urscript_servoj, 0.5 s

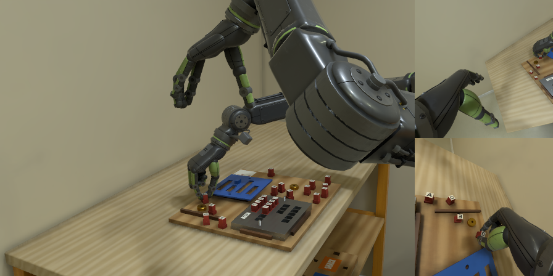R joints 81 25 -90 68 83 -46 0, 628 -64 41, 1 0 -100, 72 69 0, 1, tips 15 35 124, 16 59 125, 7 43 73, -10 40 65, -21 39 59. L joints 116 58 -73 109 -93 100 -130, 442 254 369, 0 0 -100, -100 0 0, 96, tips 15 12 123, 21 -106 124, 4 -106 125, -13 -107 122, -28 -104 102. Torso joints 421. Base. Camera 147 936 515, 40 -87 -27, -91 -41 -5
servoj([1.4130, 0.4279, -1.5697, 1.1789, 1.4554, -0.8043, -0.0031]) # right
rq_move(252) # right
set_thumb([0.015, 0.035, 0.124]) # right
set_index([0.016, 0.059, 0.125]) # right
set_middle([0.007, 0.043, 0.073]) # right
set_ring([-0.010, 0.040, 0.065]) # right
set_little([-0.021, 0.039, 0.059]) # right
servoj([2.0301, 1.0064, -1.2682, 1.9024, -1.6195, 1.7398, -2.2654]) # left
rq_move(0) # left
set_thumb([0.015, 0.012, 0.123]) # left
set_index([0.021, -0.106, 0.124]) # left
set_middle([0.004, -0.106, 0.125]) # left
set_ring([-0.013, -0.107, 0.122]) # left
set_little([-0.028, -0.104, 0.102]) # left
set_torso([0.421])
set_base([0.000, 0.000, 0.0000])

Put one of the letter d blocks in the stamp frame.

servoj([1.4812, 0.4374, -1.5582, 1.2011, 1.5445, -0.8803, -0.0968]) # right
rq_move(255) # right
set_thumb([0.016, 0.047, 0.121]) # right
set_index([0.017, 0.048, 0.122]) # right
set_middle([0.007, 0.043, 0.067]) # right
set_ring([-0.010, 0.040, 0.060]) # right
set_little([-0.021, 0.039, 0.054]) # right
servoj([2.0320, 1.0052, -1.2674, 1.9001, -1.6184, 1.7417, -2.2662]) # left
set_torso([0.420])
